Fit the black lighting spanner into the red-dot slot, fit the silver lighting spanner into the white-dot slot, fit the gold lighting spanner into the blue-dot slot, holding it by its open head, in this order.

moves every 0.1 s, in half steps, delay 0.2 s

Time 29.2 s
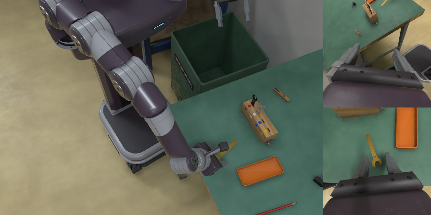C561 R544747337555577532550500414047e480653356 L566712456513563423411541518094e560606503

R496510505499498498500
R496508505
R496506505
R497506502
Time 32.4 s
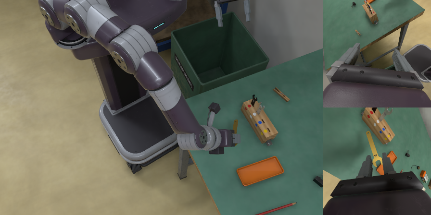C561 R554724346562573529578438490031e484632364 L566712456513563423411541518094e560606503

R532466528458450471500
R530470529456448472500
R532468528456448472500
R530468529457450474500
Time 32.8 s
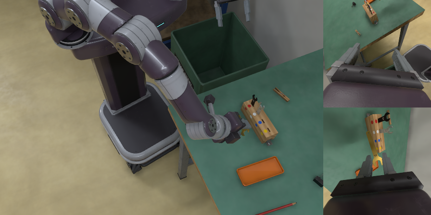C561 R562718352565570530558429540031e486630368 L566712456513563423411541518094e560606503

R529468527457450474500
R530470529458450471500
R530472529458450471500
R532476528460452475500
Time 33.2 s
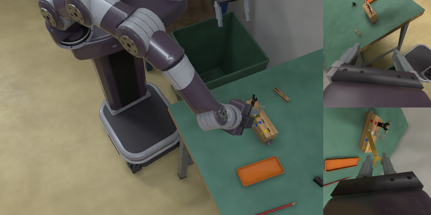C561 R570711358566568533521441578031e488630372 L566712456513563423411541518094e560606503

R531482526461454476500
R531494521466462478500
R530504515474470483500
R521510513481478488500
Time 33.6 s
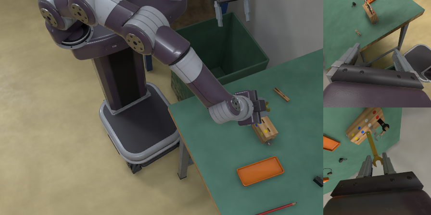C561 R577708363565566537484464592031e490631374 L566712456513563424411541518094e560606503

R512510509488486491500
R506510503494494494500
R501512502498498497500
R498512501
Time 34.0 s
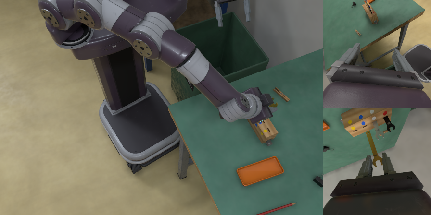C561 R582710365565565539464482591031e494639376 L566712456513563424411541518094e560606503

R497508499500500500500
hold
hold
R497498502
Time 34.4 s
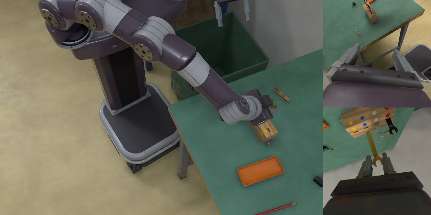C561 R583712365565565539463483591031e494641375 L566712456513563424411541518094e560606503

hold
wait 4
R497498499
R496502498
R496504498
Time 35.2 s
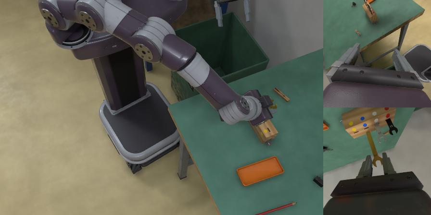C561 R583713366565565539463483591031e494641376 L566712456513563423411541518094e560606503

R496506500
R497506502
R498504501
R497502499
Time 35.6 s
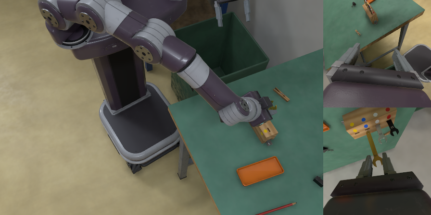C561 R582714365565565539463483591031e494642375 L566712456513563424411541518094e560606503

R496502500
R497502499
R498502501
R498502501
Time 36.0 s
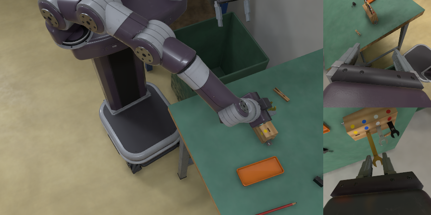C561 R582715365565565539463483591031e494643375 L566712456513563423411541518094e560606503

R497502502
R497502502
R497502502
R497502499498500501500
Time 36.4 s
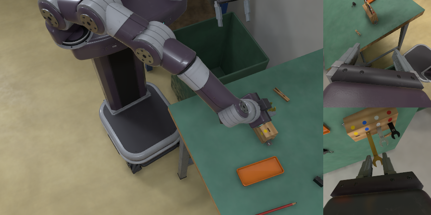C561 R582716365565565539463483591031e494644375 L566712456513563423411541518094e560606503

hold
R497498502
R497498502499500498500
hold
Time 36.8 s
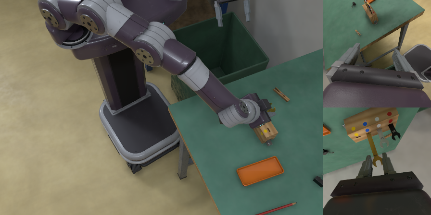C561 R582717365565566539463483591031e494645375 L566712456513563423411541518094e560606503

hold
R497506499
R497516499
R497524499
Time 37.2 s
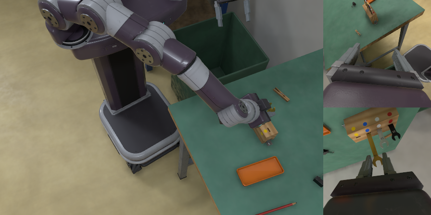C561 R582717365565566538463484591031e494644375 L566712456513563423411541518094e560606503

R498526501
R498526501
R497522499
R497514499
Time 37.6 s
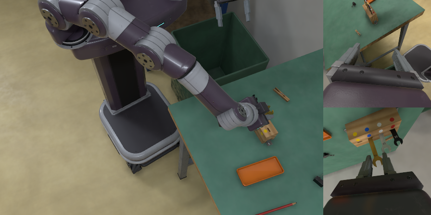C561 R582723365565566539463483591031e494651375 L566712456513563424411541518094e560606503

R497508499500500500510
R497504499500500500505
hold
hold
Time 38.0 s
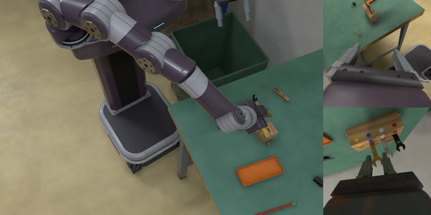C561 R582727365565566539463483591041e494654375 L566712456513563423411541518094e560606503

hold
hold
R484490496
R470484488
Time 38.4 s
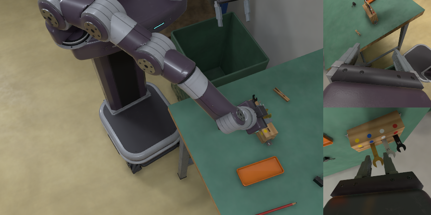C561 R582727365565566539463483591036e494654375 L566712456513563423411541518094e560606503

R456474480
R445464477500500500510
R435452487
R432446503500500500509e470410497 Le499500498
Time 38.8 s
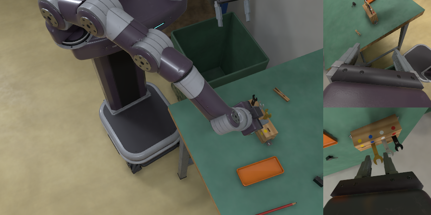C561 R577724362565565538463483591036e492647373 L566712456513563423411541518094e560606503

R440450512
R452458516501498502504
R467470515
R478480510
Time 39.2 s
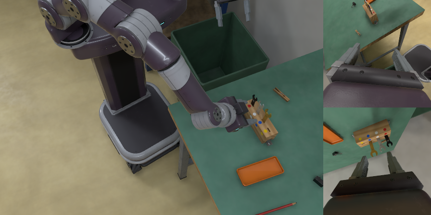C561 R563712362566565538464484592059e484626373 L566711456513563423411541518094e560606503

R485488506
R490492503
hold
hold
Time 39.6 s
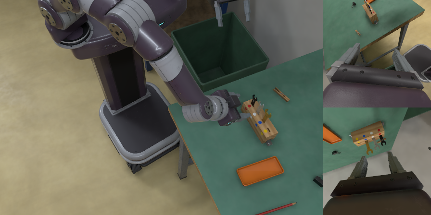C561 R559708364565565538463483591059e482622374 L566712456513563423411541518094e560606503

hold
hold
hold
hold
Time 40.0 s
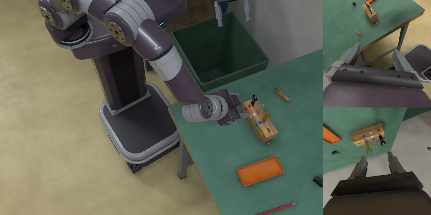C561 R558708364565565538463483591059e482622373 L566712456513563423411541518094e560606503

hold
hold
hold
hold
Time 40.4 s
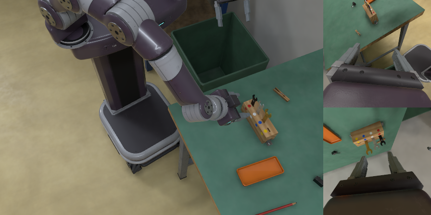C561 R558708364565565539463483591059e482622373 L566712456513563423411541518094e560606503

done
